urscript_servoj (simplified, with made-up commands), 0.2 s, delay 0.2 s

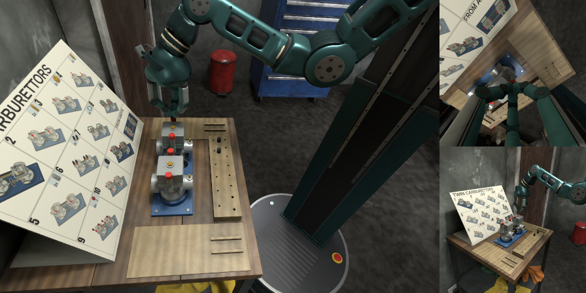R joints 54 22 90 20 -77 150, 393 -363 150, -1 0 -100, -93 37 1, 0, tips 0 -7 152, 6 3 151, -5 3 152. Torso joints 835. Base. Camera 656 40 520, -52 -46 -72, -72 69 8
servoj([0.9368, 0.3870, 1.5650, 0.3541, -1.3526, 2.6149])
rq_move(255)
set_thumb([0.000, -0.007, 0.152])
set_index([0.006, 0.003, 0.151])
set_middle([-0.005, 0.003, 0.152])
set_torso([0.835])
set_base([0.000, 0.000, 0.0000])

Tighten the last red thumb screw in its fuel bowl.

servoj([1.0057, 0.5609, 1.2667, 0.7099, -1.7636, 1.7395])
rq_move(219)
set_thumb([0.000, 0.013, 0.139])
set_index([-0.018, -0.011, 0.132])
set_middle([0.020, -0.012, 0.132])
set_base([0.000, 0.000, 0.0006])
